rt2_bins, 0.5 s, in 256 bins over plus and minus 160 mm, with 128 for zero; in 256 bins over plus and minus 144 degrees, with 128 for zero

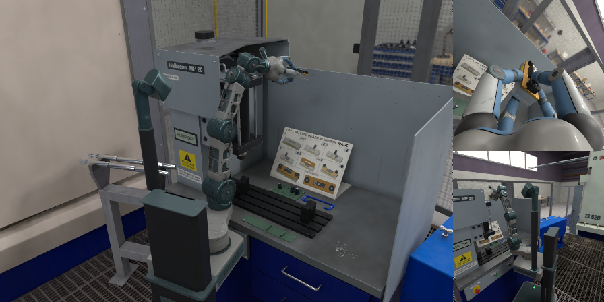R 603 -135 664, 86 -40 -31, -42 -91 1, 33, tips 0 -26 157, 21 0 158, 0 26 157, -27 0 164. Base. Camera -967 -645 1034, 80 43 -42, 46 -89 -4

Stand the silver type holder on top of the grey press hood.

0 92 202 180 124 120 135 226 128 128 128 128 128 128 128 128 128 128 128 128 128 128 128
